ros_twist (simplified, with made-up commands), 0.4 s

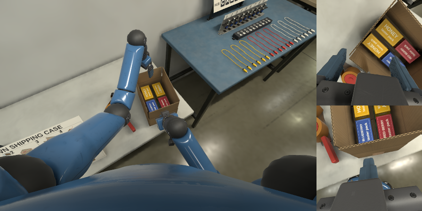R 397 -21 975, 54 20 -82, 35 -94 0, 0. L 654 81 1040, 16 -3 -99, -61 -79 -8, 94. Base. Head 0 61. Camera 96 0 1654, 48 0 -88, 0 -100 0

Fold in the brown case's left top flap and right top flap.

right_twist: {linear: {x: 0.000, y: 0.000, z: 0.000}, angular: {x: 0.00, y: 0.00, z: 0.00}}
right_gripper: {position: 0.000}
left_twist: {linear: {x: 0.012, y: 0.013, z: -0.036}, angular: {x: 0.13, y: 0.26, z: -0.97}}
left_gripper: {position: 0.094}
cmd_vel: {linear: {x: 0.000, y: 0.000}, angular: {z: 0.000}}
head: {pan: 0.00, tilt: 0.00}
